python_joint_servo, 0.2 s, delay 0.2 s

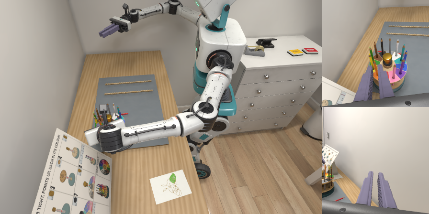R joints 101 38 -102 80 2 20 96, 671 -14 1182, 50 86 -10, 87 -50 1, 13. L joints 94 76 -90 53 139 -83 -80, 530 509 1040, 46 -64 -62, -82 -58 -1, 13. Torso joints 351. Base. Camera 248 961 1640, 6 -70 -71, -99 -11 2
right.servo_j([1.769, 0.663, -1.781, 1.392, 0.030, 0.341, 1.678])
right.gripper.move(0.013)
left.servo_j([1.641, 1.323, -1.569, 0.917, 2.426, -1.444, -1.398])
left.gripper.move(0.013)
torso.move(0.351)
base.move(0.000, 0.000, 0.000)

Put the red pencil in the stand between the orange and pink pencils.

left.servo_j([1.737, 1.369, -1.514, 1.131, 2.270, -1.410, -1.343])
left.gripper.move(0.019)
